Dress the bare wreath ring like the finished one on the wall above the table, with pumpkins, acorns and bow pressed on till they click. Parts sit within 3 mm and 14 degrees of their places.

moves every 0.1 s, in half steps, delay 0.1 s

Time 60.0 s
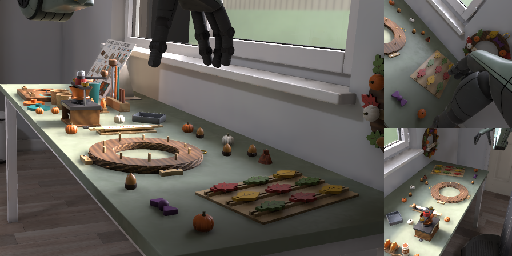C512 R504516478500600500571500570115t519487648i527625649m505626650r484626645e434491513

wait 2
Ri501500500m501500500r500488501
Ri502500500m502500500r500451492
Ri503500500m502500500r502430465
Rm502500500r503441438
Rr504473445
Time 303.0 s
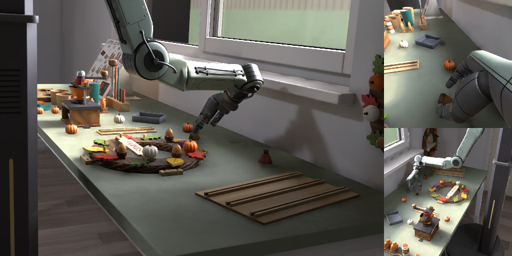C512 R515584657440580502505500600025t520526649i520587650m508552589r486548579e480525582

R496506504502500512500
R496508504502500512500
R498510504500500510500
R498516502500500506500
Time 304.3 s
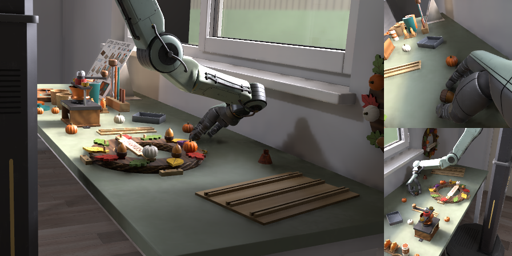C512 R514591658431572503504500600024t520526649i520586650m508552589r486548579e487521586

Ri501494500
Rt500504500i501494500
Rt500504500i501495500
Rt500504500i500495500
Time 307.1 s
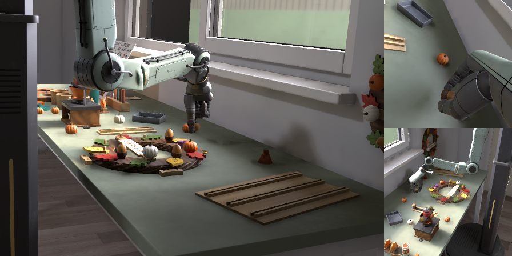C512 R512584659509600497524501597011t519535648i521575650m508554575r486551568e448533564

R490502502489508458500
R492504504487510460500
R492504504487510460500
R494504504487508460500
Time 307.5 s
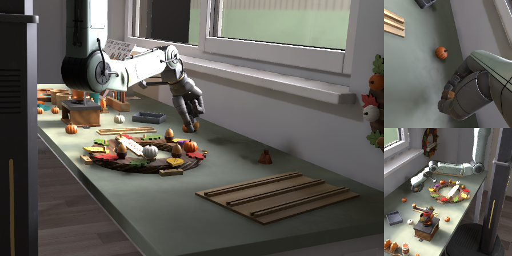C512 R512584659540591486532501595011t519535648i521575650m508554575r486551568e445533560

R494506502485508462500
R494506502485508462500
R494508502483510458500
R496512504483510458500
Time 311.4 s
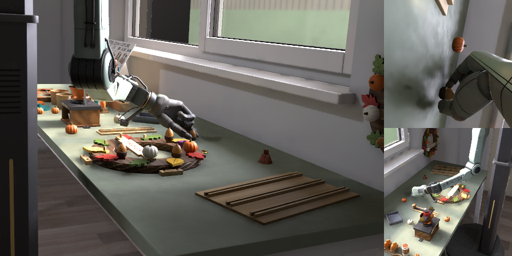C512 R511588659575556465543500590018t519532648i520586649m508552580r486550572e447533567

R500452500t500493500i500502500
R500474500i500501500m499500506r500500505
Ri500501500
hold
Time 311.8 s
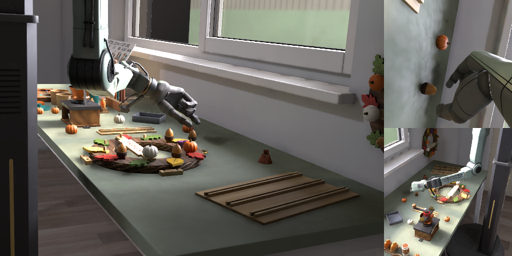C512 R511580659575556465543500590026t519525648i520588650m508552589r486548579e446533566

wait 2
Rt500494502i501507502m500500507
Rt500482502i502515502m499508529
Rt501476501i505528500m498537552
Rt501475499i507525499m500565549
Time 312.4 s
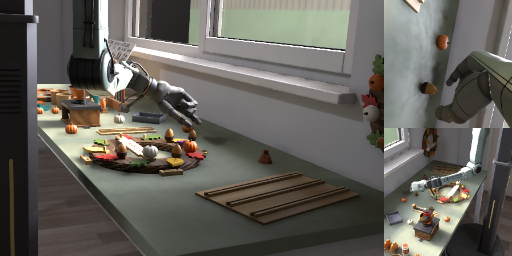C512 R511580659575556464543500590046t519513650i522600652m506554610r486549580e447533566

Rt501483498i506519497m501557528
Rt500487497i506508498m502533506
Ri504505499m501517500
Ri502502500
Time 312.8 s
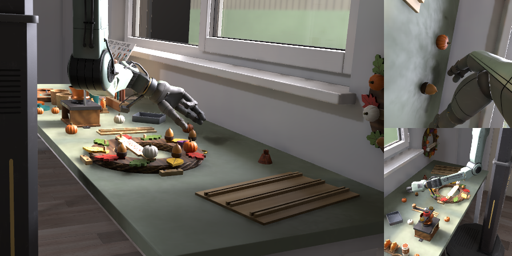C512 R511580659575556464543500590112t520490648i530623649m508618650r486549580e447533566

R500496500500500502500t500505501i500496501m500497500
R502478498504500510500t500509501i500491501m500489500
R504460494510502520500t500512501i500490500m500488500
R506466488517504534500t500511500i500493499m500490500
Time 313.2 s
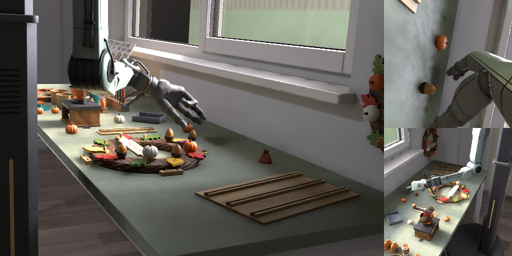C512 R511577659572561466543500590103t520495649i530617651m508616650r486549580e446533565

R508484484521504543500t499511500i500493499m500490500
R510492484523504547500t500511500i500492500m500490500
R510494486525504547500t500511500i500490500m500490500
R510496484525504547500t500505500i500489500m500495500
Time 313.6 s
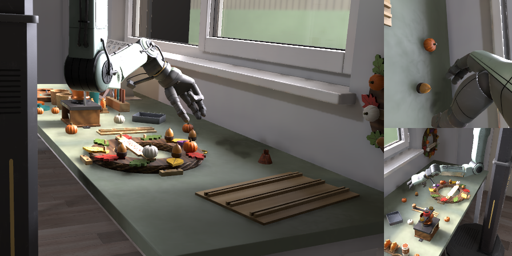C512 R512574656546586476546500589078t520509649i530607650m508603650r486549580e445533561

R510496484525504545500t500503500i500496500m500495500
R510496484525504545500t500503500i500496500m500496500
R510508486521504541500t500499500i500499500m500499500
R508522490517502532500t500504500i500496500m500498500r500500499
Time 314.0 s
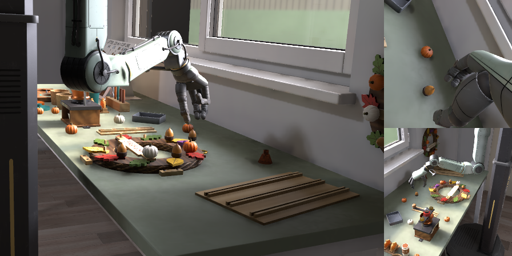C512 R513574653512599493548500588065t520514649i530599650m508597650r486549580e445533561

R504524494512502520500t500501500i500499500m500499500r501500500
R500514498t500502500
Rt500508499i500496499m500496499r500500498
Rt500501500i500499500m501500500r499500500
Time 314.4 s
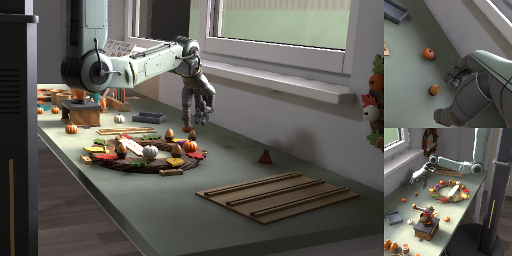C512 R513578652500600500549500587062t520516649i530597650m508596650r487549580e445533561

Rm500501500
R500504510t500501500i500498500m500498500r500500501
R499510528t500506500i500493500m500493500
R497518534t500509500i500490500m500490500
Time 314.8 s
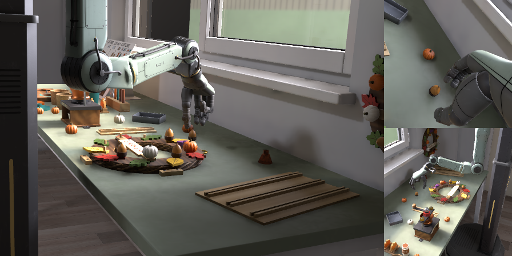C512 R513579654500600500549500587057t520519648i530594650m508594650r486549579e446533562

R497526528t500511500i500489500m500489500
R498526518t500510500i500489500m500489500
R500524506t500509500i500489500m500489500
R500524500t500509500i500489500m500489500
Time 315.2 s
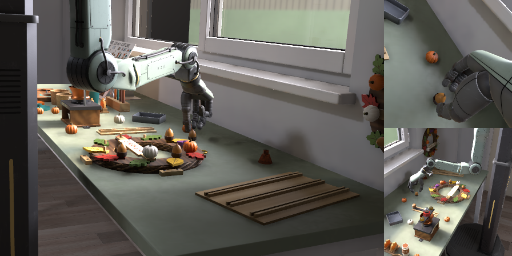C512 R512584659500600500549500587030t520531649i530580650m508580650r486549579e448533564

R500524500t500510500m500495500
R500518500t500509500i500495500m500495500
Rt500500499i500499500m500499500
Rt500503498i499497498m500496498r500500499
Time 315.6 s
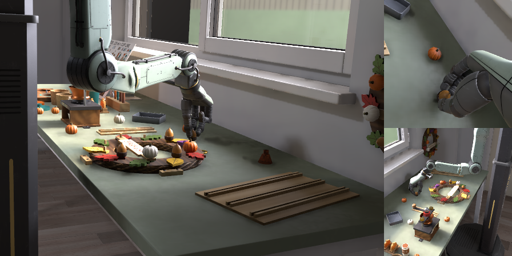C512 R512588659500600500549500587017t520538650i531573651m508573650r486549579e448533564

Rt501507497i499495498m500495497r500500496
Rt501509497
Rt501510497m500495498r500500496
Rt501509498i499495499r500500497
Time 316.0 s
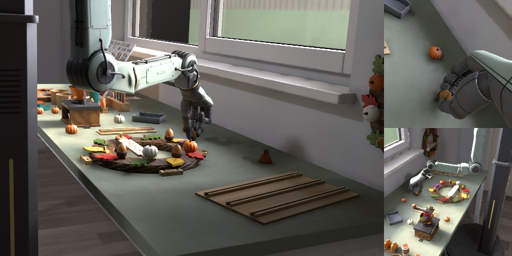C512 R512588659500600500549500587016t520537648i531572650m508572649r487549576e448533564

R500500500r500500497
Rr500501497
hold
Rr500501497
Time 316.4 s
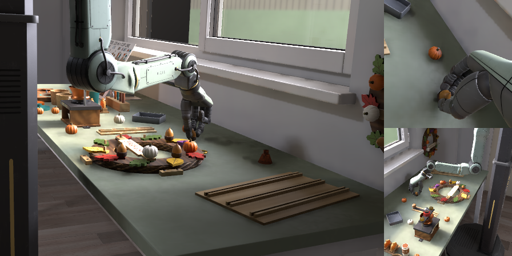C512 R512588659500600500549500587016t520537648i531572650m508572649r486549572e448533564

R498486500
R496460500r500501497
R474440505500502500500
R438434508498508500500
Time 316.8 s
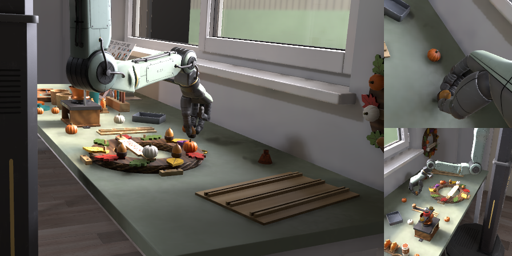C512 R511582660500600500549500587016t520537648i531572650m508572649r486551569e447533563

R412448504498512500500
R398472497500514500500
R396488487500514502500
R401496474500514502500
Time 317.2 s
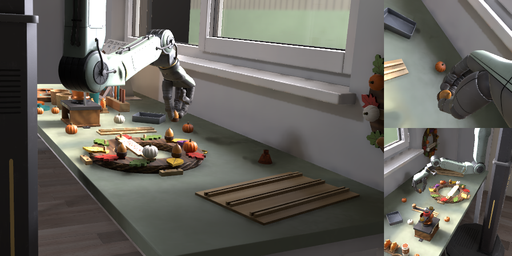C512 R491573660501600500557500582016t520537648i531572650m508572649r486551568e443533553

R407502466500514502500
R415502458500514502500
R421502450500514502500
R429502444500514502500
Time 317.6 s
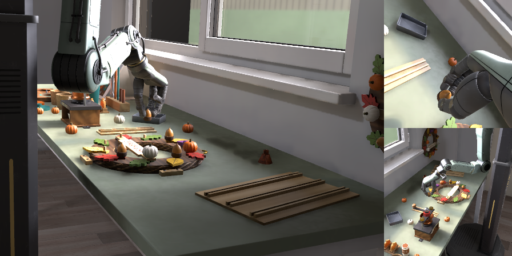C512 R471573651501600500566499575016t520537648i531572650m508572649r486551568e444530539

R438502438498512502500
R444502431498512502500
R452502429498514502500
R462502425498514502500
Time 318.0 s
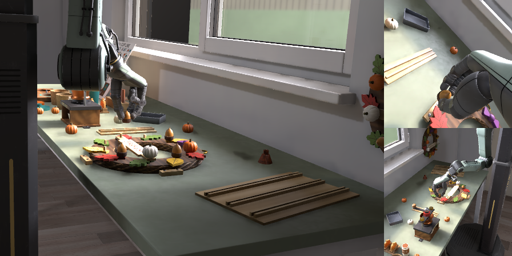C512 R458573637501600501574499568016t520537648i531572650m508572649r486551568e453527527

R468502423498514502500
R478502423498512502500
R488502422498512500500
R492502420498514500500
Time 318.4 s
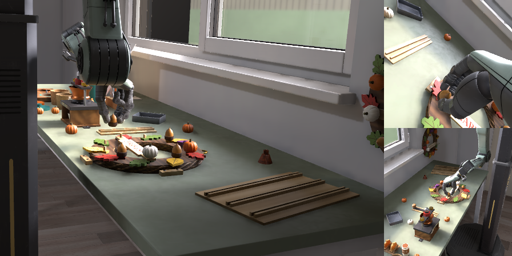C512 R452573620500600501580499559016t520537648i531572650m508572649r486551568e468521519

R498504426498512502500
R504508434496510502500
R505508456496508500500
hold
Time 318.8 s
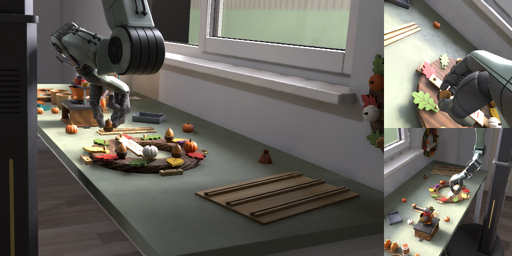C512 R452573604500600501585499552016t520537648i531572650m508572649r486551568e483515518

hold
hold
R494508500
R488516502498500502500
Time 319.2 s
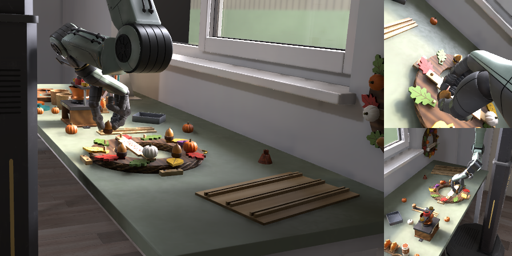C512 R452574604500600500586500551016t520537648i531572650m508572649r486551568e482516518

R490516502
R494514502
R498512500
R500510500
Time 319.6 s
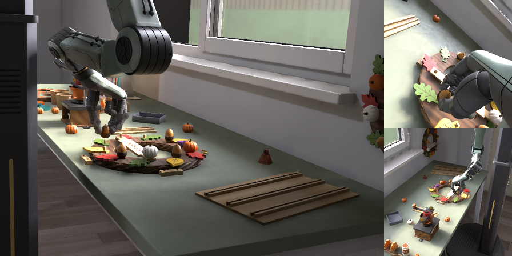C512 R450577604500600499586501551016t520537648i531572650m508572649r486551568e482517520

R502510500
R500510500
hold
hold
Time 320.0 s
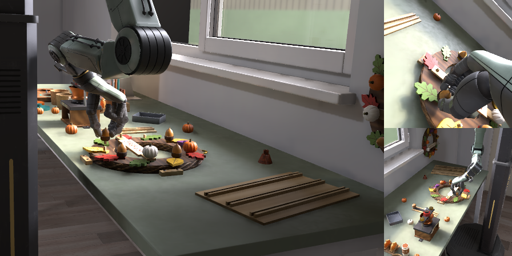C512 R450579604500600499586501551016t520537648i531572650m508572649r486551568e482517520

R500510500t502518495i499490497m499491497r500500501
R500516500t504531488i497484494m499485494
R498516500t505537484i497481492m499482491
R498514500t505537484i496479492m499480491r500501499
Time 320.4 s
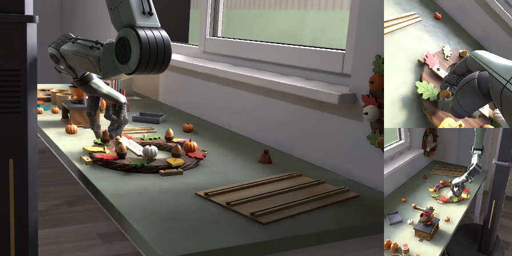C512 R450581604500600499586501551014t520539648i531571650m508572650r486551569e482517520

R498516500
R498522500t504537484i496480492
R498528500m498480491
R498534500
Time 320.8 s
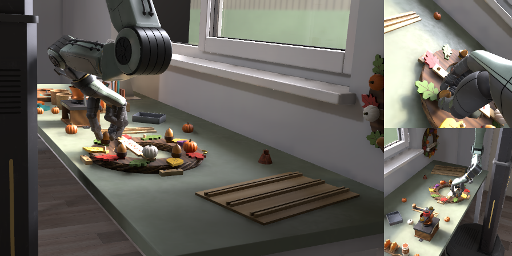C512 R450582604501600500586499551014t520538648i531571650m508572649r486552568e482517520

R498534498
hold
hold
R500522496t504531488i497485494m500484494r500500499
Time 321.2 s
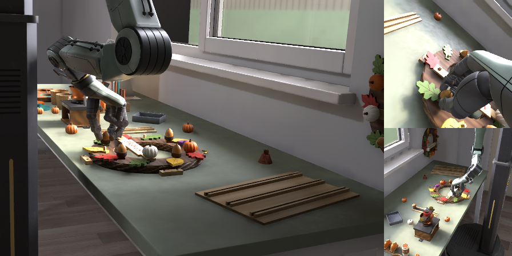C512 R450582605501600501586499551013t519539648i531570650m507572649r486552568e482517521

R500510496t503524492i497488496m501487496
R500502496t502517495i498492497m501490497r500501499
R500496498t501510497i498494498m501493498
R500492498t500508498i499495498m500495498
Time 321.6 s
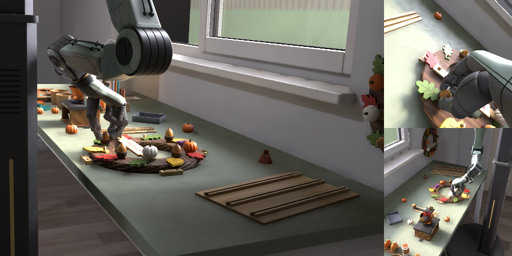C512 R450581604500600499586500551014t520538648i531571650m508572650r486553566e482517520

R500490498t500506499i499496499m500496499r500499500
R500492500t500505499i499497499m500497499r500499502
Rt500504499i499498499m501498499r500498503
Rr500499504
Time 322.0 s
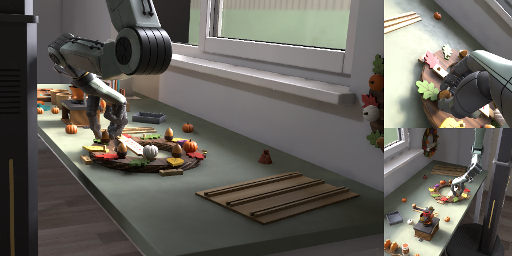C512 R450580604500600499586501551016t519537649i531571650m508572650r486551568e482517520

Rt500503499m500498499r500499504
Rt500502500i500498500m500499500
R498500500t500501500i500499500r500500499
R500502500t501500500i500500499m500501500r500500497
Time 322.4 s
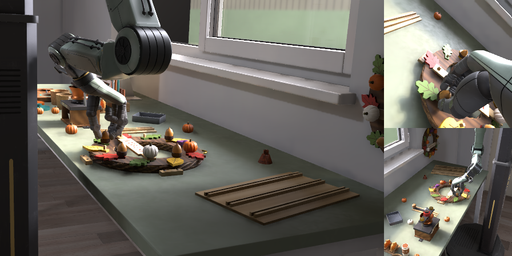C512 R450581604499600499586501551017t520536649i531573651m508572651r486550572e482517520

Rt500499500i500500499
R500498500i500501500m500501500r500500499
R500498500t500499500m500502500
Rt500497500i499503500m500504500
Rt500498500i499503500m500505500
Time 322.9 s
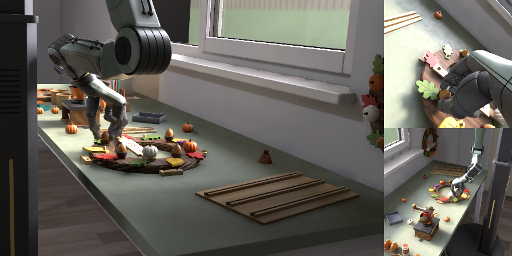C512 R450581604499600499586501551020t520535649i531575650m508573650r487550569e482517520

Rt500499500m500505500
Ri500501500
hold
R502496500m500503500
R502482504t500497499i500505499m500508499r500499503
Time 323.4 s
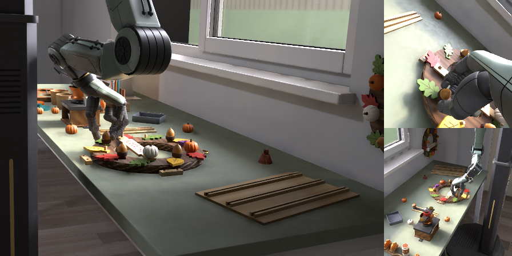C512 R450581604499600499586501551025t520534649i531578650m508576650r487550569e482517520

R500464510500496498500t500494500i500509499m500513499r500499506
R499470530500488498500t500491500i499512499m500516499r500499507
R499490556500480500500t500490500i500510500m500510500r500499506
R500498572500476500500t500489500i500509501m500507501r500499504
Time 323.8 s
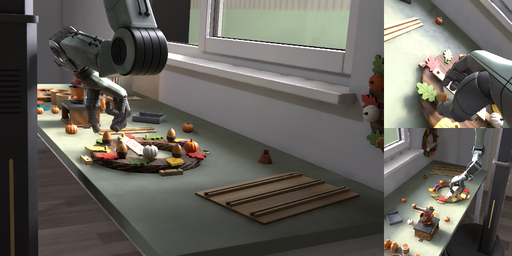C512 R450576609500600499582501557044t519527649i531589649m508591649r487549576e474519518

R500500580502472500500t500489500i500508501m500506501r500500503
R500502588502468500500t500489500i500509500m500508500r500500502
R500500596502466500500t500490500i500509500m500509500
R501500606502464500500m500506500
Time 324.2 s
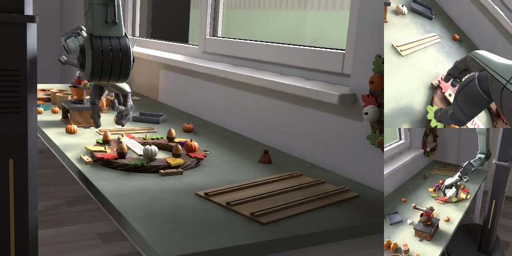C512 R450576627500600498568501574068t519513649i531600650m508600650r487549579e457525523

R499500614502460500500i500503500
R499500616502460500500
R501500616502460500500
R501500616502460502500
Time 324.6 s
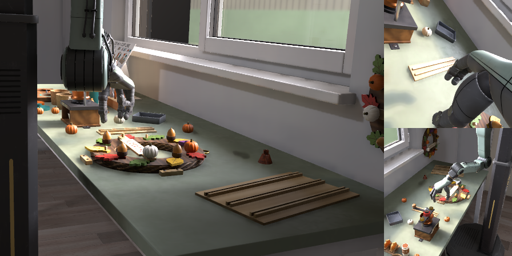C512 R450576652500600498543501590077t519508649i531604650m508604650r487548580e447531542

R501500616504460502500
R499500616504458500500
R499500614502458500500
R499500616502460502500
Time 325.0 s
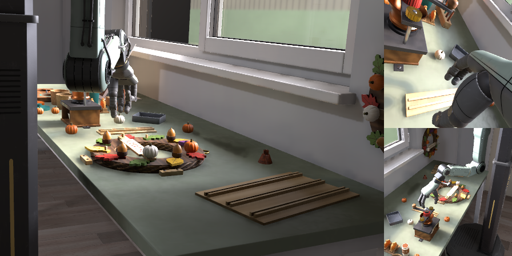C512 R450576678501600499512501599077t519508649i531604650m508604650r487548580e446533567

R499500616502460502500
R499498614502460502500
R498504598502466502500
R498516570502476500500
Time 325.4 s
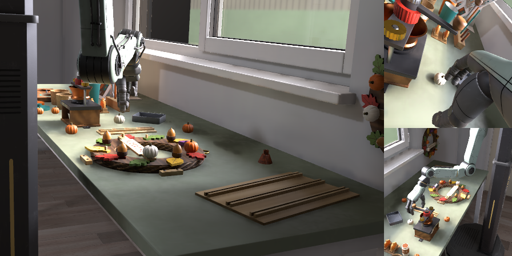C512 R450576703500600499482501598077t519508649i531604650m508604650r487548580e450528592

R499520540502486500500
R498512514
R496502502
hold
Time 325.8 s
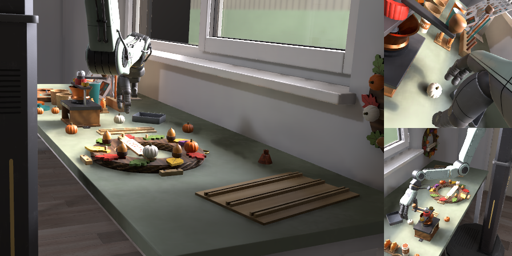C512 R450579711500600499473501596077t519508649i531604650m508604650r487548580e451526598

hold
R500502500
hold
R500502500
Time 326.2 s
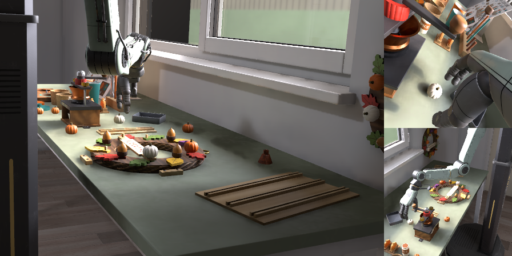C512 R450579711500600500473500596077t519508649i531604650m508604650r487548580e451526598

hold
hold
R486508510t500502500i500499500m500499500
R475516521500498500500t500506500i500496500m500495500
